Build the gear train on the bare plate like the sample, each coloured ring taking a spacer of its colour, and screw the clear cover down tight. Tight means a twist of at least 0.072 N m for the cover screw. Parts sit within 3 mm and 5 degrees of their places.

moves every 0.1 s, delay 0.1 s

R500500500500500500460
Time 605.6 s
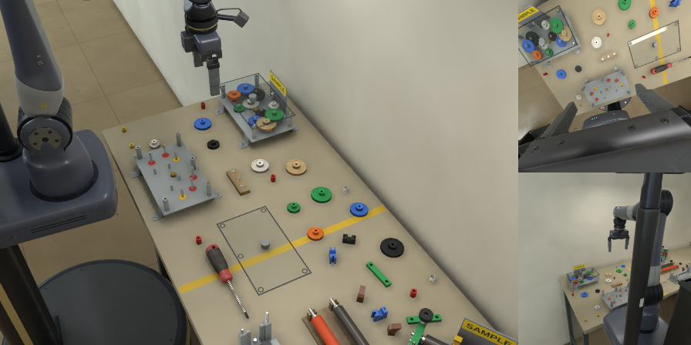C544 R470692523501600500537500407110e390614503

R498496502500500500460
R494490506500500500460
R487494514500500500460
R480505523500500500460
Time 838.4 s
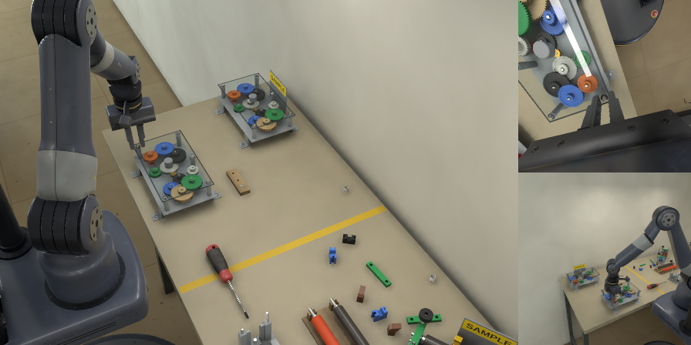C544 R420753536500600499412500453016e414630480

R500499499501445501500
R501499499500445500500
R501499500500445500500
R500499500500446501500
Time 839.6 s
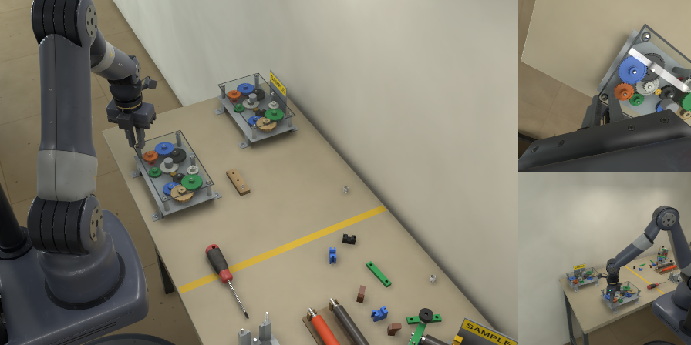C544 R420753536500600500599500484016e414630480

R501499499500446501500
R501499499500446500500
R500499499500446500500
R500499499500446501500
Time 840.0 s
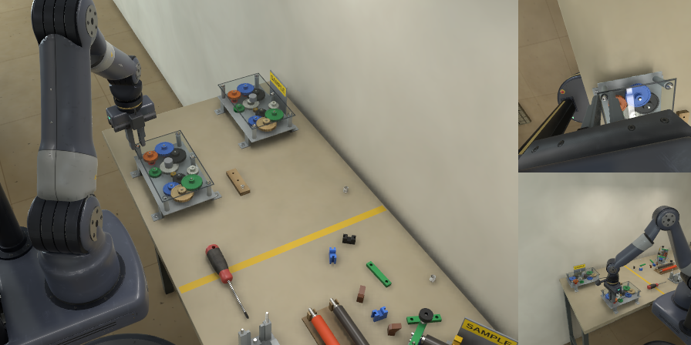C544 R420753536500600500579500561016e414630480

R500499499500445501500
R500500499501446500500
R500500499501445500500
R500499499500445501500
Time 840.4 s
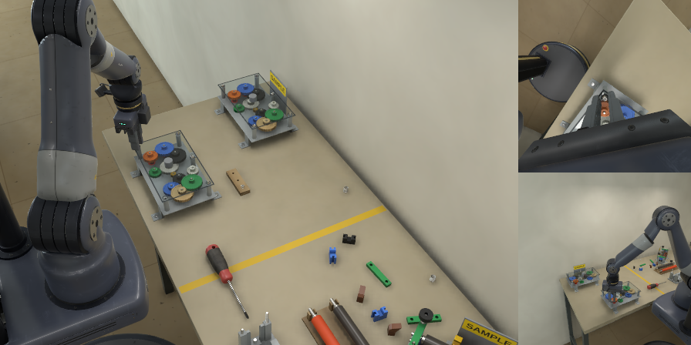C544 R420753536500600500509500600016e414630480

R500499500500445501500
R500500500500446500500
R501499499500446500500
R501499499500450500500
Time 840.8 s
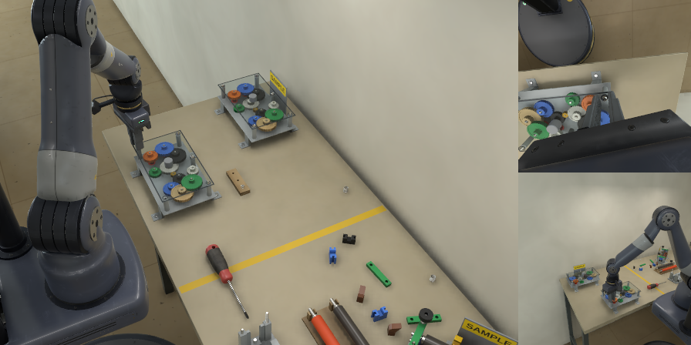C544 R420753536500600500432500573016e414630480

R500499499500468500500
R500500499500489500500
R500500499
R500499499500500501484
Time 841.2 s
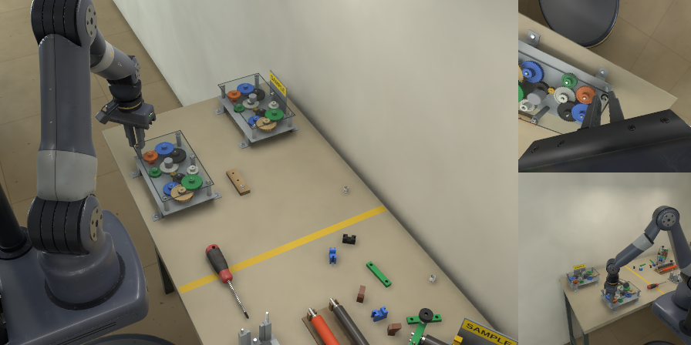C544 R420753536500600500406501533016e414630480

hold
hold
hold
hold
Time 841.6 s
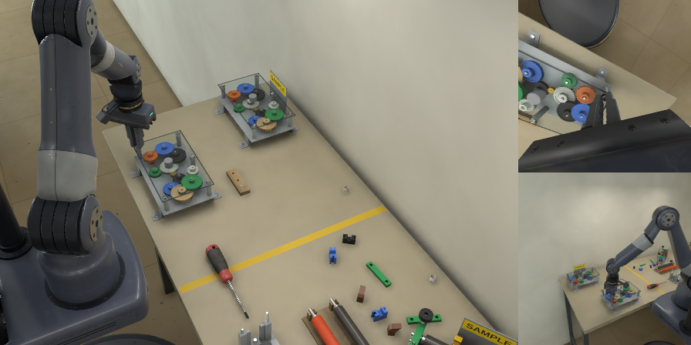C544 R420753536500600500406500533008e414630480

hold
R500500499500523499500
R500500499500546499500
R500500499500554500500
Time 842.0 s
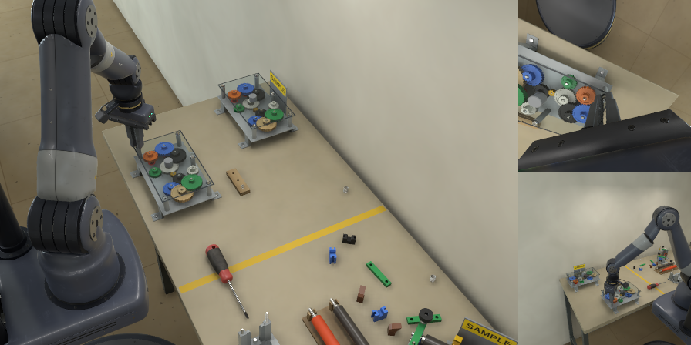C544 R420753536500600500411500546008e414630480

R500500499500554500500
R500500499500554499500
R500500499500554499500
R500500499500554499500
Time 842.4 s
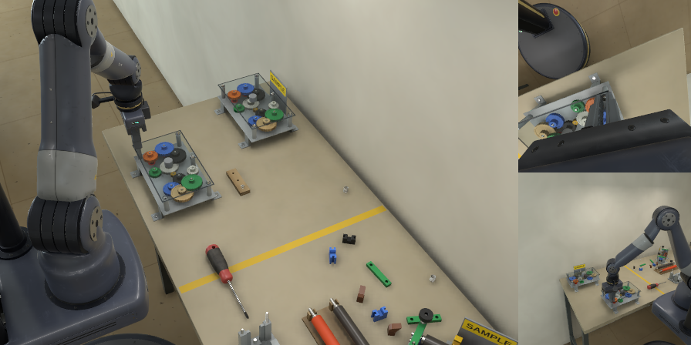C544 R420753536500600500473500596008e414630480

R500500499500555500500
R500500499500554500500
R500500499500554499500
R500500499500555499500
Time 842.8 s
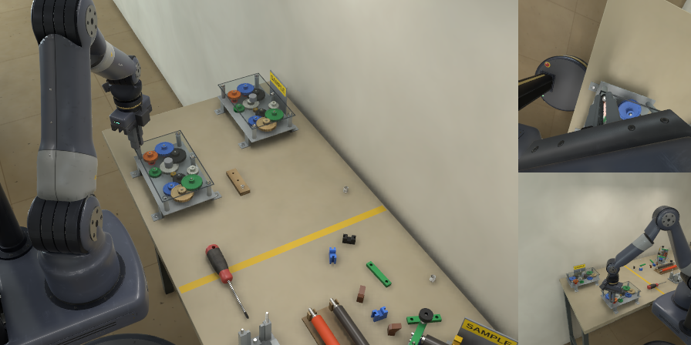C544 R420753536500600500553500585008e414630480

R500500499500555500500
R500500499500554500500
R500500499500555500500
R500500499500554499500
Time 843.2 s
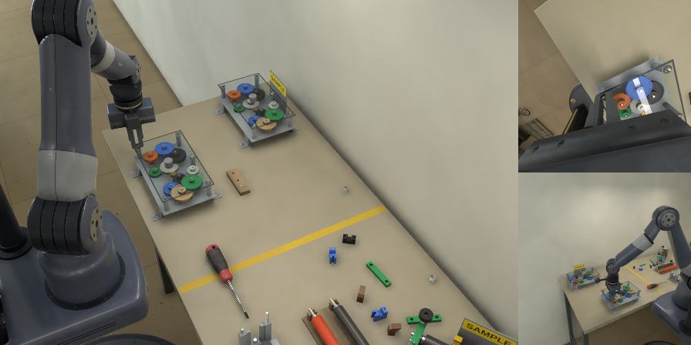C544 R420753536500600500598500518008e414630480

R500500499500555499500
R500500499501554500500
R500500499501554500500
R500500499500554500500
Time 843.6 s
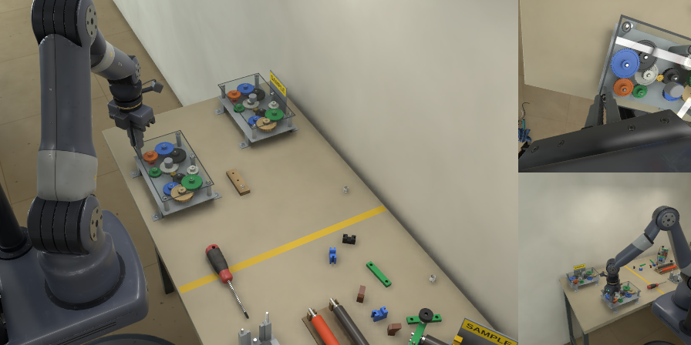C544 R420753536500600500580500439008e414630480

R500500499500555500500
R500500499500555499500
R500500499500554499500
R500500499500554500500
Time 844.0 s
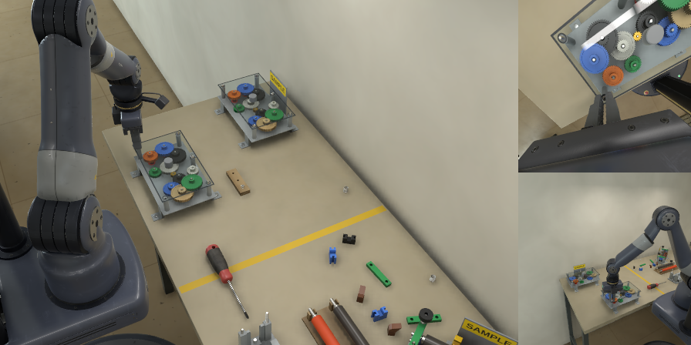C544 R420753536500600500509500400008e414630480

R500500499500554500500
R500500499500555500500
R500500499500555499500
R500500499500554499500
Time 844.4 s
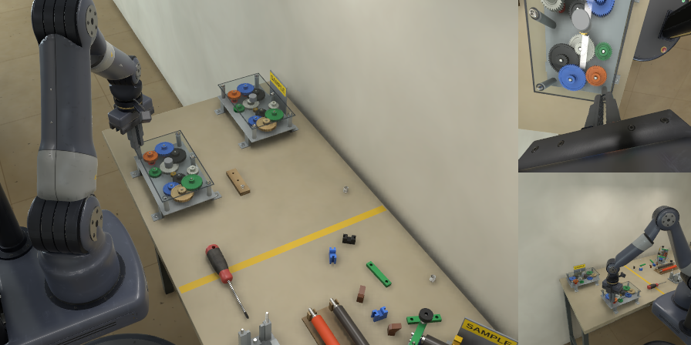C544 R420753536500600500433500426008e414630480

R500500499500551499510
R500500499500531500508
R500500499500511500500
hold
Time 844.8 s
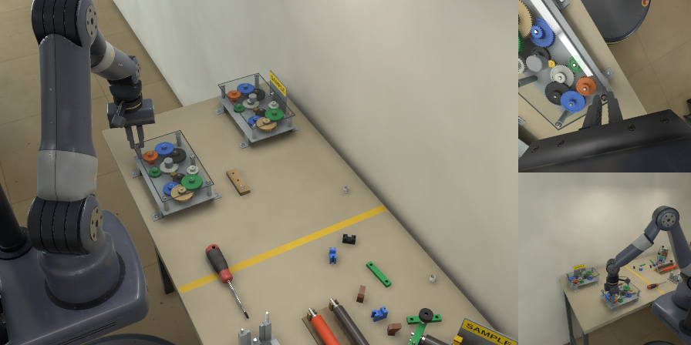C544 R420753536500600500401500485017e414630481

hold
hold
R500499499501477500500
R500499499501454500500
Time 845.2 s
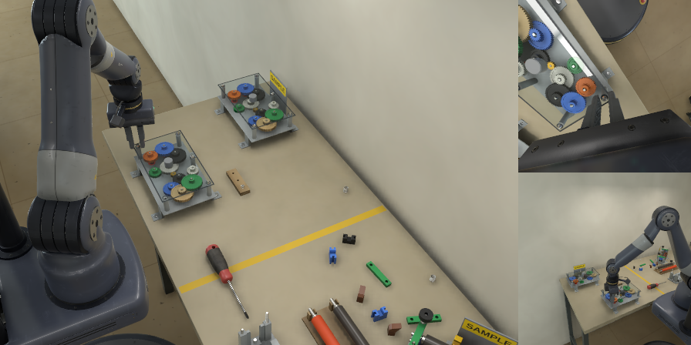C544 R420753536500600500402500482016e414630481

R500499499500446501500
R501499499500446501500
R501499499500446500500
R500499499500446500500
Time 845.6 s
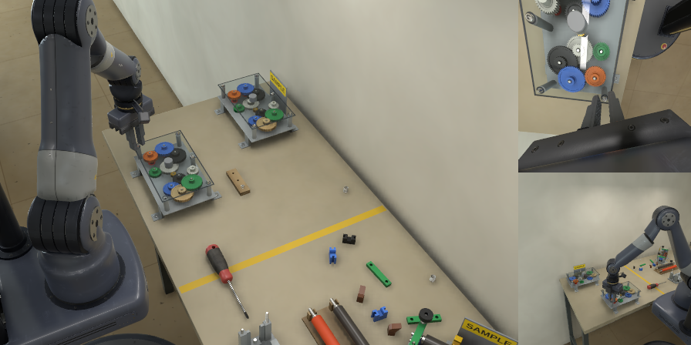C544 R420753536500600500446500416016e414630480

R500499500500445501500
R500500499500445501500
R500500499500446500500
R500499499500446500500
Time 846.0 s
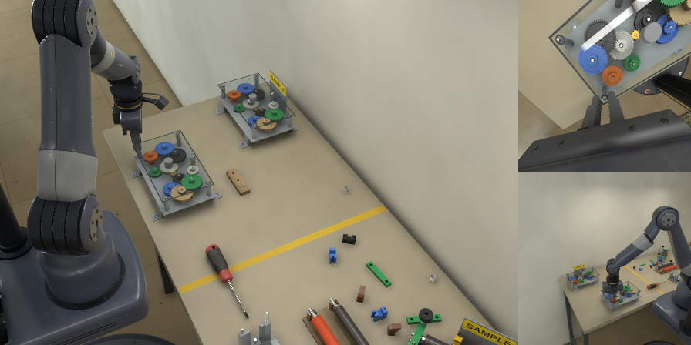C544 R420753536500600500526500403016e414630480

R500499499500446501500
R500499499500446501500
R500499499500446500500
R500499499500446500500
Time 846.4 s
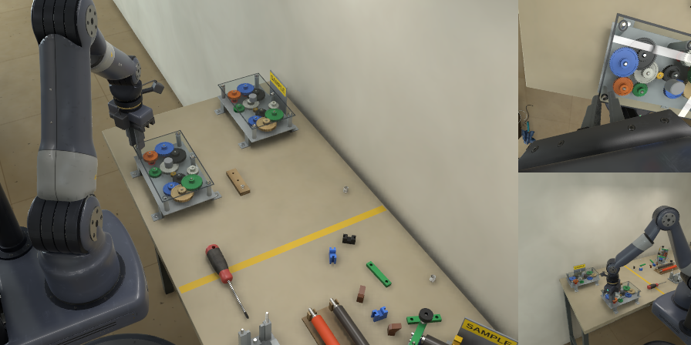C544 R420753536500600500588500453016e414630480

R500500499500446501500
R501500499500445501500
R501499499500445500500
R500499499500446500500
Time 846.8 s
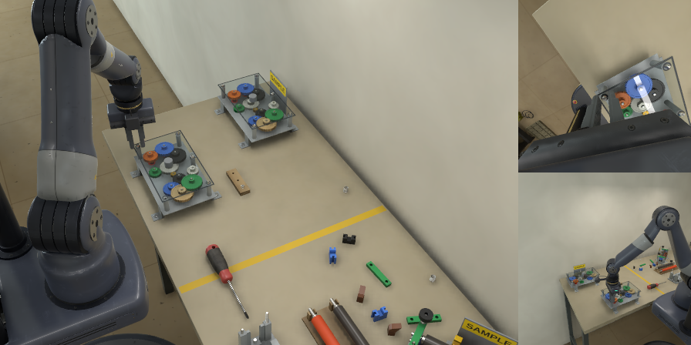C544 R420753536500600500594500534016e414630480

R500499499500446501500
R500499499500446501500
R500499499500446500500
R500500499501446500500
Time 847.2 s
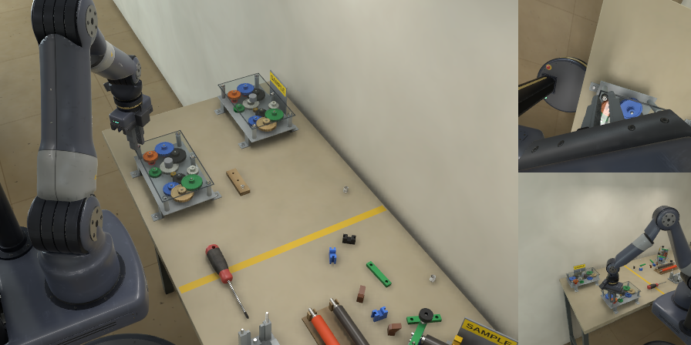C544 R420753536500600500539500592016e414630480

R500500499500445501500
R501499499500446501500
R500499500500446500500
R500499499500445500500
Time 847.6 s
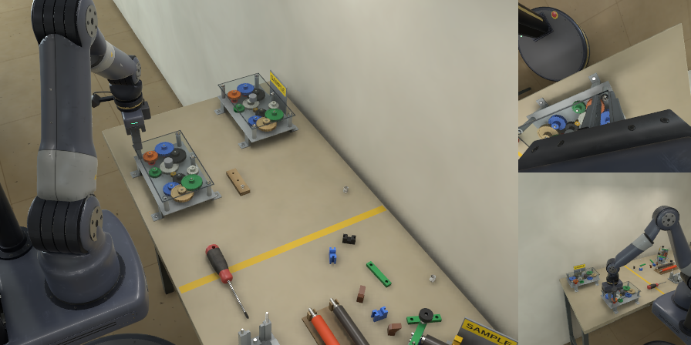C544 R420753536500600500458500591016e414630480

R500499499500446501500
R501499499501450501500
R500500499501469500500
R500500499500489500500
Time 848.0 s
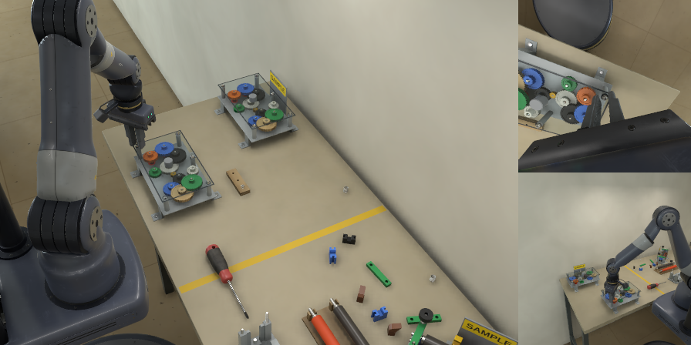C544 R420753536500600500407500537016e414630480

hold
R500499499500500500484
hold
hold
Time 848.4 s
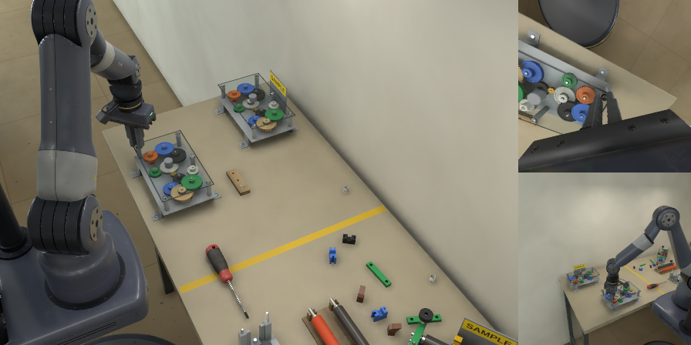C544 R420753536500600500406500533009e414630480

hold
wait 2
R500499499500523500500
R500499499500546500500
R500499499500554500500
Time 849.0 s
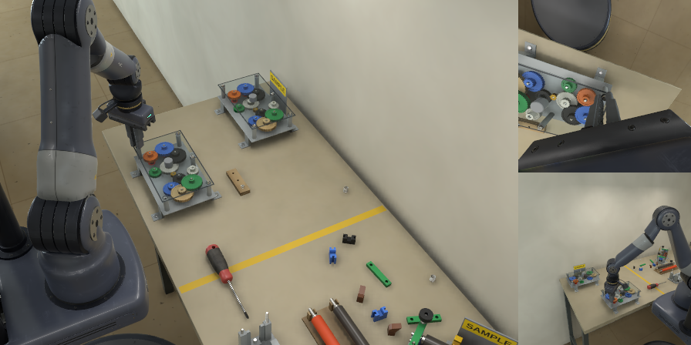C544 R420753536500600500416500555008e414630480

R500499499500555499500
R501499499500555499500
R501499499500554500500
R501499499500554500500
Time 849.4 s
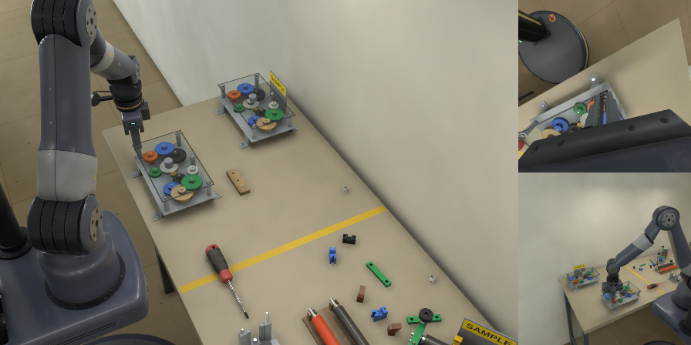C544 R420753536500600500484500599008e414630480

R500499499500554499500
R500499499500555499500
R500499499500555499500
R500499499500555500500
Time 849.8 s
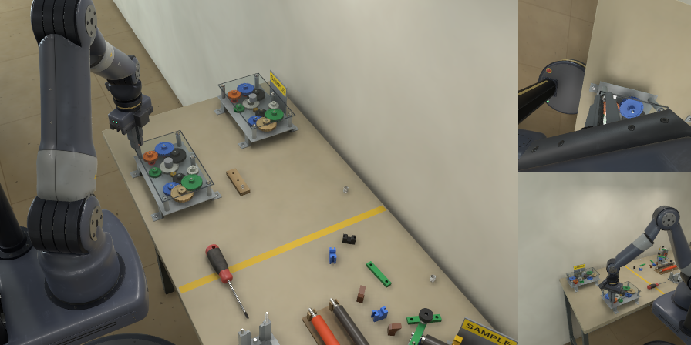C544 R420753536500600500561500579008e414630480

R500499499500555500500
R500499498500554500500
R500499498500554500500
R500499498500555500500
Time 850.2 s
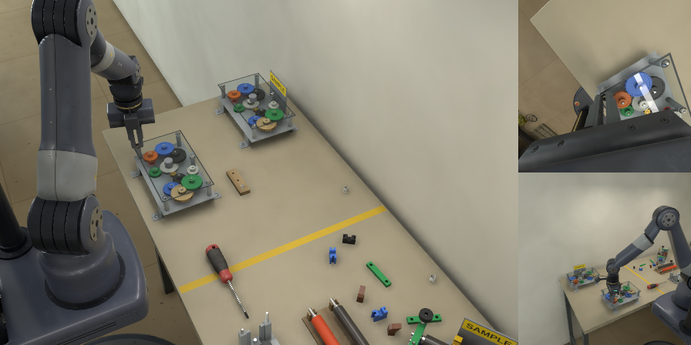C544 R420753536500600500600500508008e414630480

R500499498500554500500
R500499498500555500500
R500499498499554500500
R500499499499555500500
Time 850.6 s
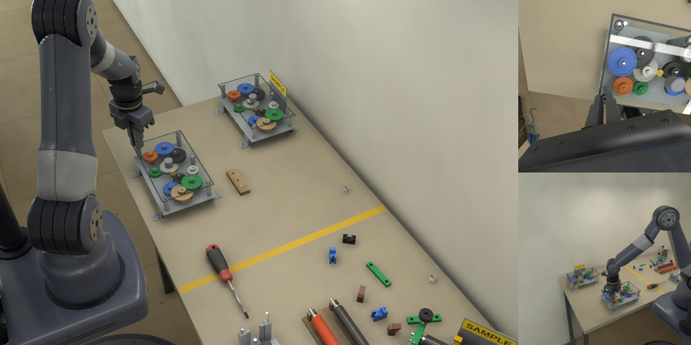C544 R420753536500600500573500432008e414630480

R500499499500554499500
R500499499500555499500
R500499499500555499500
R500499499500554500500
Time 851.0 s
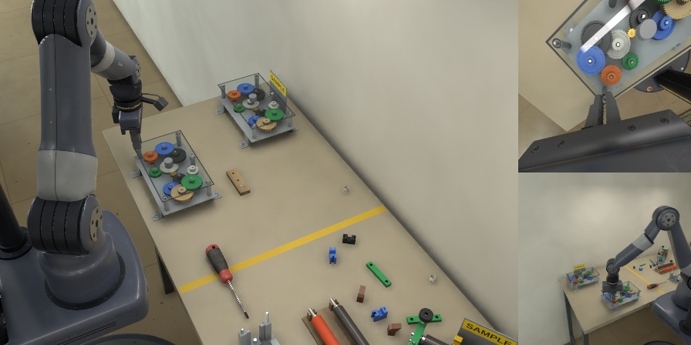C544 R420753536500600500499500400008e414630480

R500499499500554500500
R500499499500554499500
R500499499500555499500
R500499499501554499500
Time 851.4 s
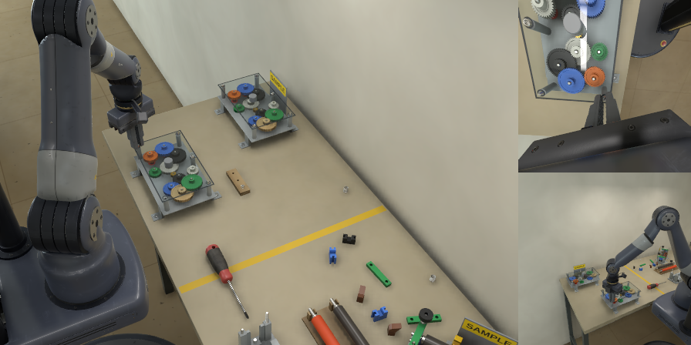C544 R420753536500600499426500432008e414630480

R500499499501551500510
R500499499500532500508
hold
hold
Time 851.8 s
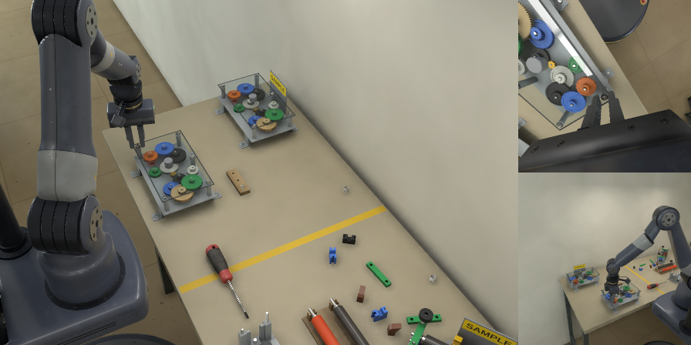C544 R420753536500600500401500486016e414630480

hold
hold
R500500499500477500500
R500500499500454500500
R500499499500447501500
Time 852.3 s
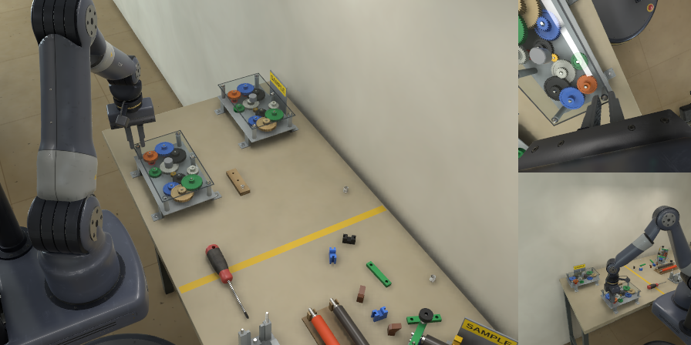C544 R420753536500600500407500462016e414630480

R500499499500446501500
R501499499500445501500
R500500499500445500500
R500500499501446500500
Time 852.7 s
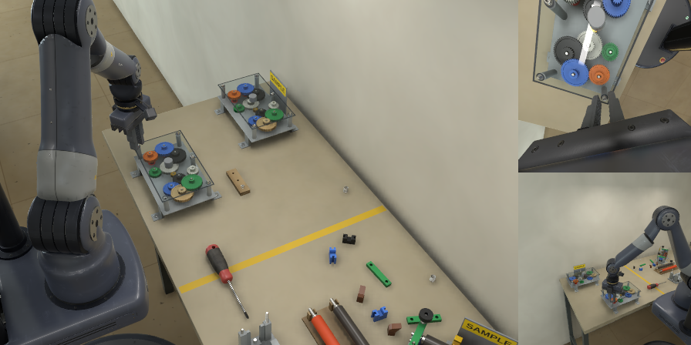C544 R420753536500600500465500406016e414630480

R500499499500446501500
R501499499500446501500
R500500499500446501500
R500500499500446500500
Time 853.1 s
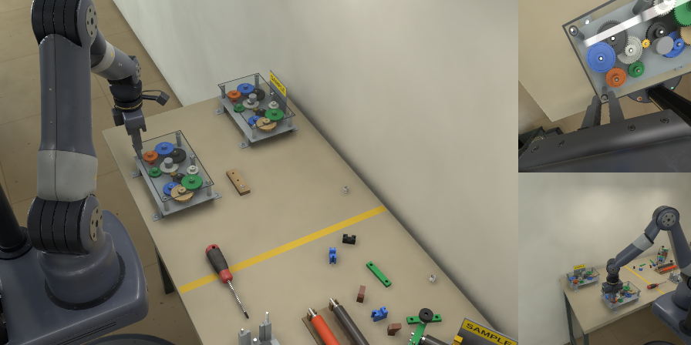C544 R420753536500600500545500411016e414630480

R500499499500445500500
R500499499500446501500
R500499499500445501500
R501499499500446500500
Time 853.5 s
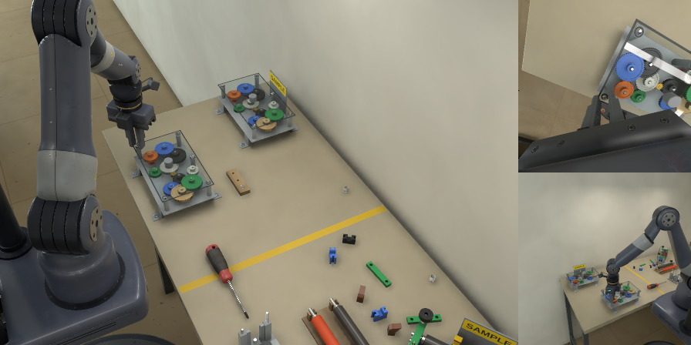C544 R420753536500600500596500473016e414630480

R500499499500446500500
R500500499500445500500
R500500499500446501500
R500500499500445501500
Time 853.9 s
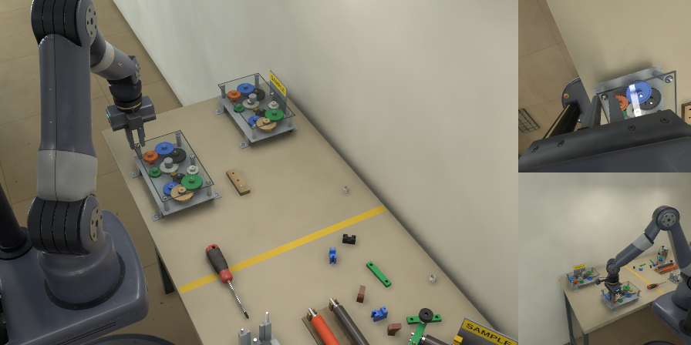C544 R420753536500600500585500553016e414630480

R500499500500446500500
R500499499500446500500
R500499499500446501500
R501500499500445501500
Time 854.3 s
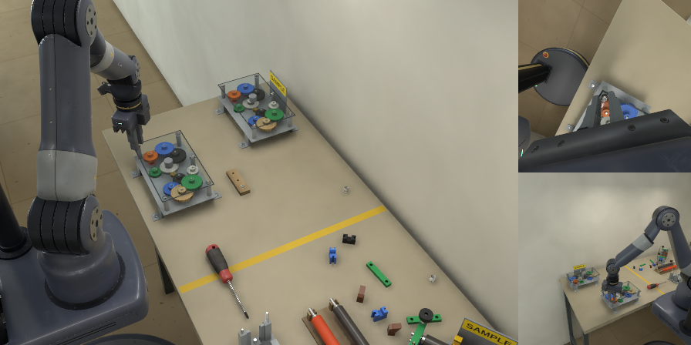C544 R420753536500600500519500598016e414630480

R501500499501446500500
R500499499501446500500
R500499499500445501500
R500499499500445501500
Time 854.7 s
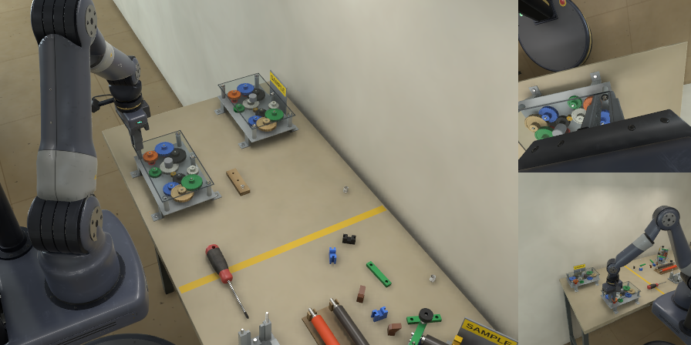C544 R420753536500600500441500581016e414630480

R500500499500449500500
R500499499500468500500
hold
hold
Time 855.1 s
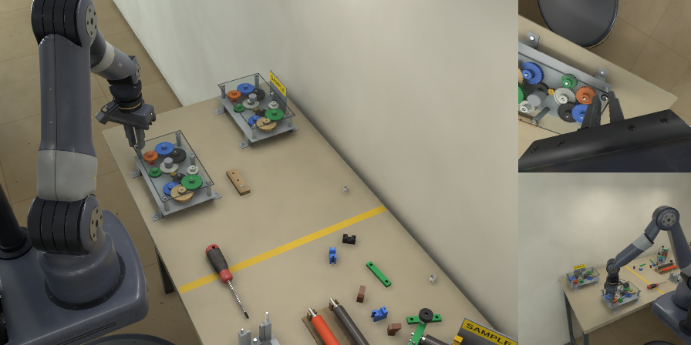C544 R420753536500600500406500534016e414630480

R500500499500500500484
hold
hold
hold
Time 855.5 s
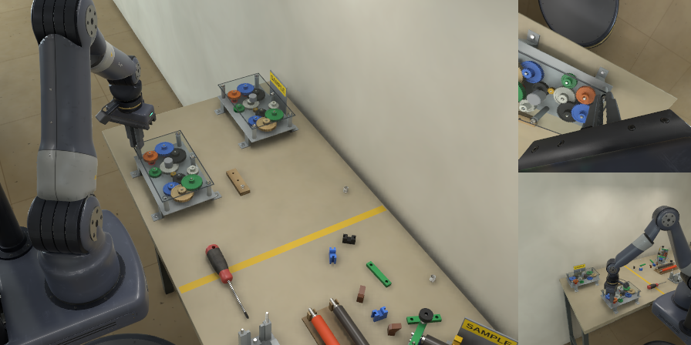C544 R420753536500600500406500533009e414630480

hold
hold
R500499499500523500500
R500499499500546500500
R501499499500554499500
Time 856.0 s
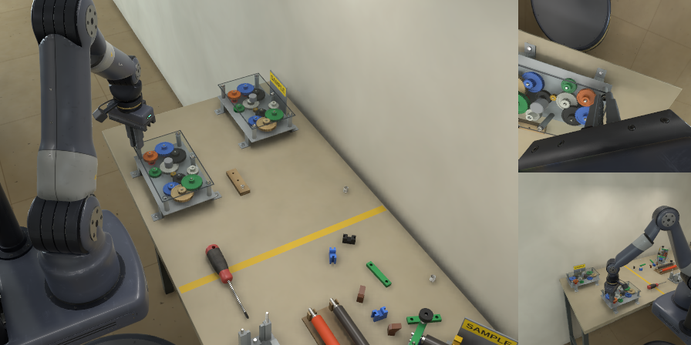C544 R420753536500600500417500555008e414630480

R501499499500554499500
R501499499500554499500
R501499499500555499500
R501499499500555499500
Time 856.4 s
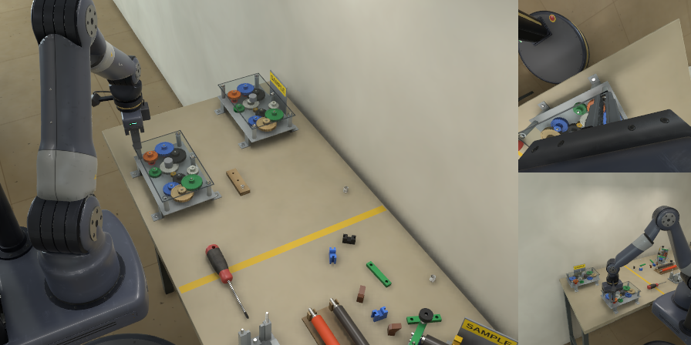C544 R420753536500600500483500599008e414630480

R501499499500555499500
R501499499500554499500
R501499499500555499500
R501499498500554499500
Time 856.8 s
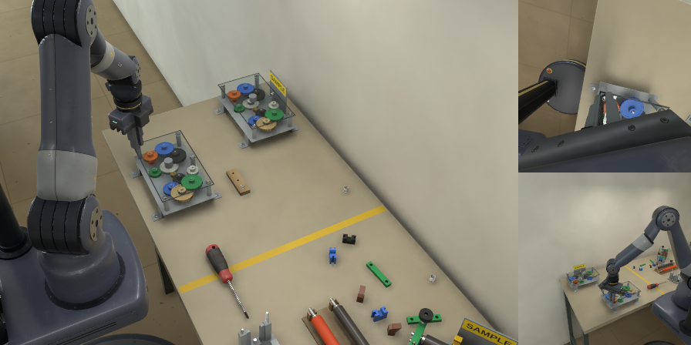C544 R420753536500600500562500579008e414630480

R501499498500554500500
R500499498500555500500
R500499498500555499500
R500499498499554499500
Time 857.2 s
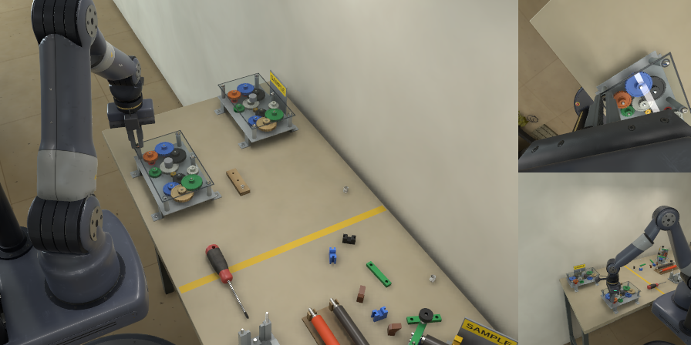C544 R420753536500600500600500508008e414630480

R500499498500554500500
R500499498500554500500
R500499498500554500500
R500499498500554500500
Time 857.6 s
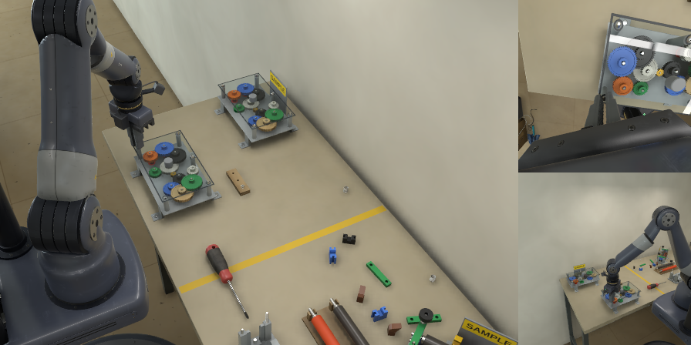C544 R420753536500600500573500432008e414630480

R500499498500555500500
R500499499499555500500
R500499499499554500500
R500499499500554499500
